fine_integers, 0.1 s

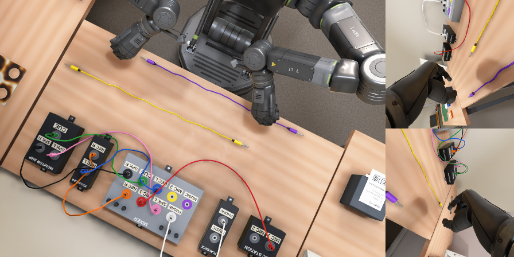R 419 -270 124, 2 -70 -72, 100 -1 4, 15, tips 15 26 124, 15 68 125, 6 43 74, -10 40 66, -21 39 60. L 408 269 125, -1 70 -72, -100 -4 -3, 16, tips 15 -25 124, 15 -69 125, 6 -43 74, -10 -40 66, -22 -39 59. Base. Camera 659 100 1150, -10 -4 -99, -44 90 1
41851,-26961,12374,17857,17367,-6866,1515,1512,2576,12426,1512,6835,12513,632,4347,7437,-960,4031,6628,-2084,3864,5994,40808,26937,12491,-18111,17216,7075,1569,1482,-2533,12425,1493,-6875,12514,614,-4329,7407,-1007,-4002,6599,-2162,-3923,5936,0,0,0

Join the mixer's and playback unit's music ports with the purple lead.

40201,-27014,7021,17213,17314,-7658,1481,1533,2532,12425,1493,6799,12509,624,4320,7385,-963,4038,6627,-2061,3857,5999,39354,27796,7131,-17474,17077,7738,1583,1479,-2547,12423,1473,-6817,12508,601,-4349,7440,-1014,-3999,6560,-2133,-3874,5957,3,3,0
